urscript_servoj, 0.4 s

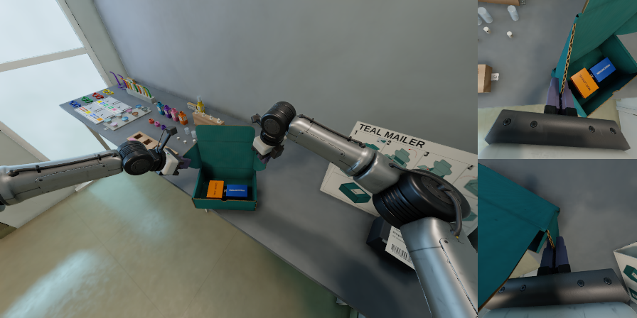R joints 89 23 -79 79 84 -91 20, 628 -87 945, 13 10 -99, 58 -82 -1, 2. L joints 108 46 -121 99 96 -25 7, 630 195 916, 51 -50 -70, -69 -72 1, 2. Torso joints 206. Head 0 47. Camera 240 0 1355, 68 0 -73, 0 -100 0
servoj([1.5493, 0.3983, -1.3848, 1.3705, 1.4664, -1.5797, 0.3441]) # right
rq_move(250) # right
servoj([1.8935, 0.8111, -2.1152, 1.7239, 1.6711, -0.4434, 0.1167]) # left
rq_move(250) # left
set_torso([0.206])
set_head([-0.0009, 0.8211])

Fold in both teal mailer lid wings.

servoj([1.5606, 0.4152, -1.4317, 1.5068, 1.3670, -1.5417, 0.7296]) # right
rq_move(254) # right
servoj([1.8086, 0.8278, -2.0150, 1.9061, 0.8907, -0.6289, 0.9920]) # left
rq_move(255) # left
set_torso([0.207])
set_head([0.0017, 0.8209])
